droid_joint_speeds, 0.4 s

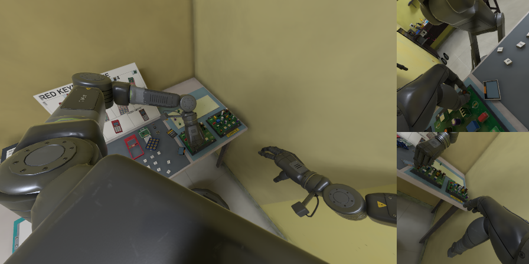R joints -66 131 17 134 -42 -33 127, 330 -148 905, 19 23 -95, 63 72 30, 96, tips 15 -12 123, 21 106 124, 4 106 125, -13 107 122, -28 104 102. L joints 68 52 -97 104 111 -68 -94, 297 180 839, -2 -1 -100, 71 70 -2, 1, tips 15 -35 124, 16 -57 125, 7 -45 62, -10 -43 56, -22 -41 51. Torso joints 347. Base. Head 26 57. Camera 59 30 1424, 48 24 -85, 44 -90 0

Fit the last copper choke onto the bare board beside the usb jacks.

[0.00, 0.00, 0.00, 0.00, 0.00, 0.00, 0.00, 0.00, 0.000, 0.000, 0.000, 0.000, 0.000, 0.000, 0.000, 0.000, 0.000, 0.000, 0.000, 0.000, 0.000, 0.000, 0.000, -0.02, -0.01, 0.00, -0.02, -0.01, 0.01, -0.02, 1.00, 0.000, 0.000, 0.000, 0.000, 0.000, 0.000, 0.000, 0.000, 0.000, 0.000, 0.000, 0.000, 0.000, 0.000, 0.000, 0.000, 0.000, 0.000, 0.000, 0.00, 0.00]
